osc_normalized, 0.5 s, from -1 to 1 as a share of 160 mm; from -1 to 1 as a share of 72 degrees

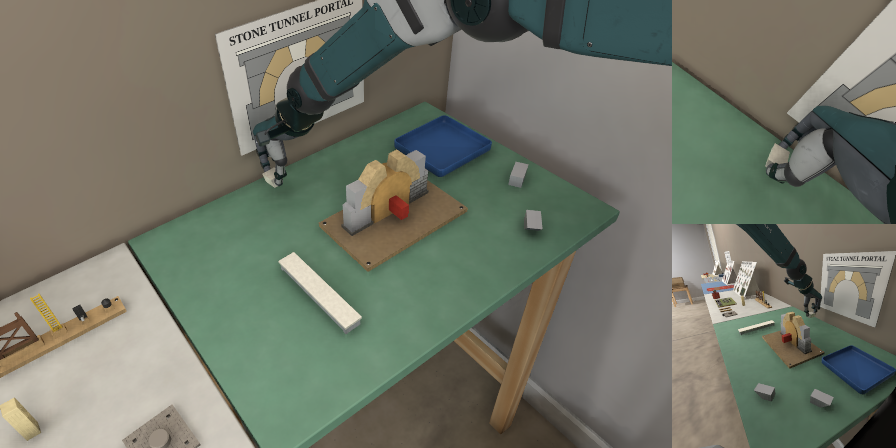R 705 -365 49, 5 11 -99, 76 -64 -3, 13, tips 15 26 124, 15 65 126, 6 44 69. Base. Camera 360 356 655, 22 -69 -69, -97 -25 -5

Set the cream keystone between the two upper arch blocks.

[-0.268, 0.026, 0.314, -0.095, 0.294, 0.463, 1.00, 0.000, 0.000, 0.000, 0.000, 0.000, 0.000, 0.000, 0.000, 0.000, 0.000, 0.000, 0.000]
